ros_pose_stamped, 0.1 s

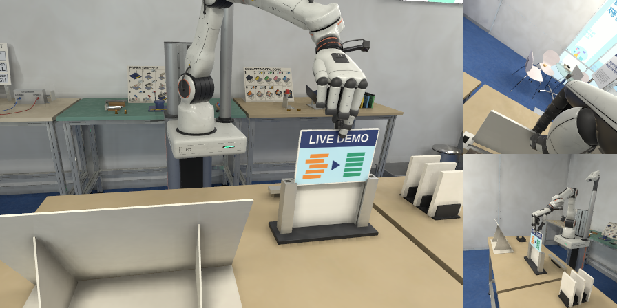R 669 250 300, 10 -3 -99, 97 -22 10, 0, tips 21 55 176, 24 73 178, 9 64 89, -14 60 80, -31 60 72. Base. Camera 1264 -207 502, -89 27 -36, 28 96 3
pose: {position: {x: 0.6686, y: 0.2502, z: 0.3004}, orientation: {x: 0.781, y: 0.623, z: 0.030, w: 0.041}}
gripper: {position: 0.0000}
thumb: {thumb_x: 0.0210, thumb_y: 0.0552, thumb_z: 0.1756}
index: {index_x: 0.0236, index_y: 0.0730, index_z: 0.1780}
middle: {middle_x: 0.0094, middle_y: 0.0636, middle_z: 0.0887}
ring: {ring_x: -0.0144, ring_y: 0.0600, ring_z: 0.0797}
little: {little_x: -0.0311, little_y: 0.0596, little_z: 0.0723}
base: {forward: 0.0000, left: 0.0000, turn_left: 0.000}

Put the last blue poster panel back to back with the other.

pose: {position: {x: 0.6679, y: 0.2499, z: 0.2813}, orientation: {x: 0.781, y: 0.623, z: 0.030, w: 0.041}}
gripper: {position: 0.0003}
thumb: {thumb_x: 0.0263, thumb_y: 0.0914, thumb_z: 0.1592}
index: {index_x: 0.0316, index_y: 0.0363, index_z: 0.1591}
middle: {middle_x: 0.0094, middle_y: 0.0636, middle_z: 0.0886}
ring: {ring_x: -0.0147, ring_y: 0.0603, ring_z: 0.0793}
little: {little_x: -0.0305, little_y: 0.0591, little_z: 0.0726}
base: {forward: 0.0000, left: 0.0001, turn_left: 0.000}
